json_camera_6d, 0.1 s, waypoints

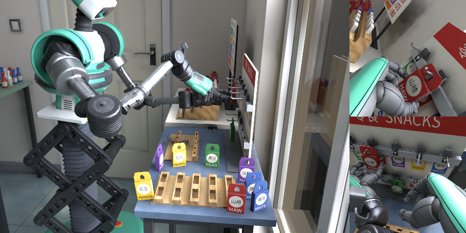R 103 -72 1231, 3 60 80, 98 15 -15, 5, tips 15 33 125, 16 61 126, 7 44 74, -10 40 66, -22 39 59. L 244 -86 1370, 99 15 -5, -9 33 -94, 30, tips 14 -17 124, 15 -78 125, 7 -45 62, -10 -43 56, -22 -42 51. Base. Camera 583, 0 -94 -33
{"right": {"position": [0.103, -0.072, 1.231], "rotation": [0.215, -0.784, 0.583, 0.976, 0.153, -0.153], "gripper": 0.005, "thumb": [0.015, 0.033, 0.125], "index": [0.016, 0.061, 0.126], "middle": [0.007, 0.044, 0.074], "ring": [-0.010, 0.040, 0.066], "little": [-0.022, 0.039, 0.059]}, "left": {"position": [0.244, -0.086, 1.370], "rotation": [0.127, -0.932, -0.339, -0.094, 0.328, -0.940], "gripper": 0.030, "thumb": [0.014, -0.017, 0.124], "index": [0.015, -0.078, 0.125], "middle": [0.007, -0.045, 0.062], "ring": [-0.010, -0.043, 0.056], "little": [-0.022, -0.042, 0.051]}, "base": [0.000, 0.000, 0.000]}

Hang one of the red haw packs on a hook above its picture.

{"right": {"position": [0.103, -0.072, 1.231], "rotation": [0.211, -0.780, 0.589, 0.977, 0.145, -0.157], "gripper": 0.006, "thumb": [0.015, 0.033, 0.125], "index": [0.015, 0.062, 0.126], "middle": [0.006, 0.044, 0.074], "ring": [-0.010, 0.040, 0.065], "little": [-0.021, 0.038, 0.059]}, "left": {"position": [0.243, -0.085, 1.370], "rotation": [0.127, -0.932, -0.339, -0.095, 0.328, -0.940], "gripper": 0.014, "thumb": [0.015, -0.032, 0.122], "index": [0.016, -0.063, 0.123], "middle": [0.007, -0.045, 0.062], "ring": [-0.010, -0.043, 0.056], "little": [-0.021, -0.041, 0.052]}, "base": [0.000, 0.000, -0.001]}
